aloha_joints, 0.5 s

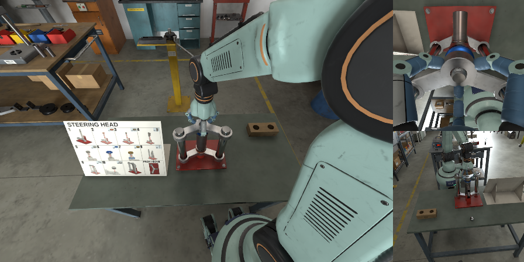R joints -12 5 112 -1 54 144, 389 84 272, 0 2 -100, -67 -74 -1, 47, tips 0 -32 137, 28 17 134, -26 16 133. Torso joints 255. Base. Camera 45 192 734, 57 -14 -81, -24 -97 0
[-0.204, 0.085, 1.957, -0.019, 0.947, 2.516, 0.33, 0.000, -0.032, 0.137, 0.028, 0.017, 0.134, -0.026, 0.016, 0.133, 0.255, 0.000, 0.000, 0.000]

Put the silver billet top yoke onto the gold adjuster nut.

[-0.204, 0.086, 1.956, -0.018, 0.949, 2.515, 0.48, 0.000, -0.042, 0.144, 0.036, 0.021, 0.144, -0.037, 0.022, 0.144, 0.255, 0.000, 0.000, 0.000]
